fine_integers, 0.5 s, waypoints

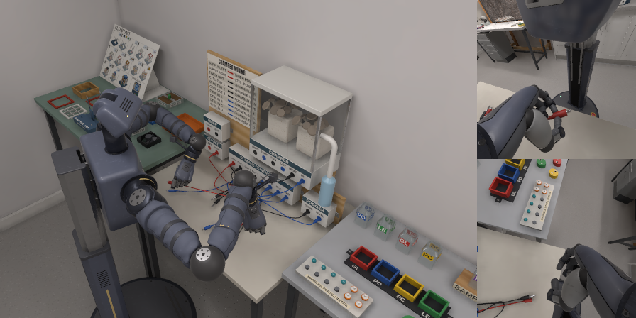R 411 -339 1059, 17 49 -85, 0 -87 -50, 9, tips 18 30 106, 18 64 108, 7 43 74, -10 40 66, -22 39 60. L 275 128 933, -34 29 -89, 57 82 5, 2, tips 18 -34 106, 19 -56 107, 7 -45 62, -10 -44 55, -22 -42 50. Base. Camera -142 -1209 2133, 39 69 -61, 88 -48 1
41136,-33938,105909,-26112,582,-2298,893,1758,2980,10621,1750,6421,10814,667,4324,7363,-1021,4002,6601,-2162,3857,5959,27475,12752,93297,-7990,-25838,-2580,161,1849,-3410,10625,1859,-5644,10728,676,-4498,6208,-1023,-4370,5522,-2210,-4221,5022,0,0,0

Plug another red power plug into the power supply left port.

41083,-33937,105931,-26115,583,-2307,931,1743,3031,10627,1718,6412,10807,664,4328,7378,-1027,3993,6604,-2108,3911,5918,29453,22094,93658,-13408,-24110,-4129,0,2136,-6033,8717,2490,-3237,8712,677,-4499,6239,-1078,-4431,5426,-2119,-4252,5004,-4,0,1
